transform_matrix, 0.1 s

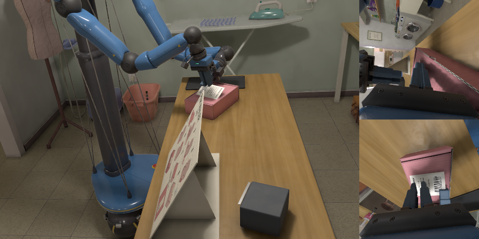R 624 25 146, 16 16 -97, -99 3 -16, 12. L 560 85 103, -1 -92 -39, 1 39 -92, 0. Base. Camera 1444 -1147 749, -57 67 -48, 79 61 -10
right matrix: -0.003 -0.987 0.163 0.624 -0.987 0.028 0.155 0.025 -0.158 -0.161 -0.974 0.146; gripper: 0.012
left matrix: -1.000 0.006 -0.007 0.560 0.009 0.387 -0.922 0.085 -0.003 -0.922 -0.387 0.103; gripper: 0.000
base: 0.000 0.000 0.000

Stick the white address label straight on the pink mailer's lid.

right matrix: -0.009 -0.998 0.064 0.640 -0.991 0.017 0.136 0.052 -0.137 -0.062 -0.989 0.129
left matrix: -1.000 0.005 -0.007 0.559 0.008 0.388 -0.922 0.085 -0.002 -0.922 -0.388 0.101
